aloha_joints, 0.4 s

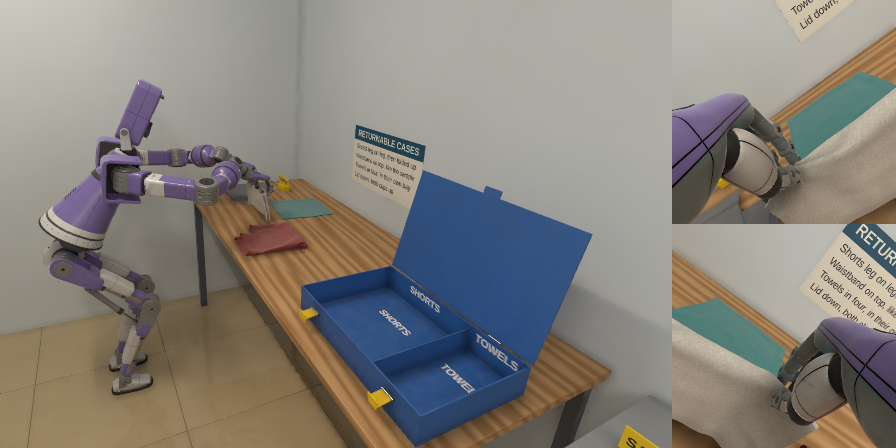R joints 116 35 -78 93 37 -69 62, 693 -110 142, 31 0 -95, 95 2 31, 1, tips 16 42 122, 20 59 126, 3 58 125, -13 52 121. L joints 112 30 -72 91 33 -72 59, 695 79 143, 32 0 -95, -95 4 -32, 0, tips 19 -41 124, 26 -57 126, 4 -54 125, -13 -49 122. Torso joints 321. Base. Camera -33 -1996 789, 48 80 -37, 87 -50 6
[1.956, 0.524, -1.256, 1.596, 0.583, -1.252, 1.029, 0.00, 0.019, -0.041, 0.124, 0.026, -0.057, 0.126, 0.004, -0.054, 0.125, -0.013, -0.049, 0.122, 2.022, 0.616, -1.353, 1.628, 0.647, -1.196, 1.078, 0.01, 0.016, 0.042, 0.122, 0.020, 0.059, 0.126, 0.003, 0.058, 0.125, -0.013, 0.052, 0.121, 0.321, 0.000, 0.000, 0.000]

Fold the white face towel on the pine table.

[1.849, 0.582, -1.282, 1.743, 0.383, -1.231, 1.164, 0.00, 0.019, -0.069, 0.110, 0.020, -0.037, 0.117, 0.005, -0.047, 0.121, -0.013, -0.050, 0.122, 1.918, 0.672, -1.378, 1.775, 0.423, -1.182, 1.225, 0.00, 0.019, 0.066, 0.111, 0.020, 0.041, 0.118, 0.004, 0.049, 0.121, -0.013, 0.052, 0.121, 0.320, 0.000, 0.000, 0.000]
